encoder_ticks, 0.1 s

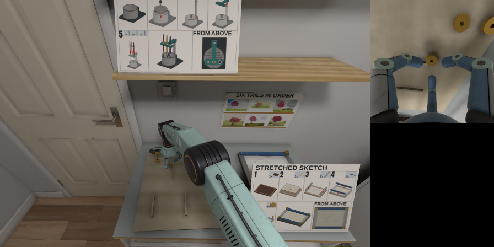R joints -25 69 44 -3 61 43, 613 299 41, 1 0 -100, 96 -28 1, 39, tips 0 -27 133, 24 14 133, -24 13 132. Torso joints 307. Base. Camera 56 211 771, 78 1 -63, 1 -100 0
1758,2832,2554,2017,2745,2536,39,0,-27,133,24,14,133,-24,13,132,307,0,0,2048

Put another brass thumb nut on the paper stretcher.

1759,2834,2554,2017,2743,2536,39,0,-28,133,24,14,133,-24,13,132,307,0,0,2048
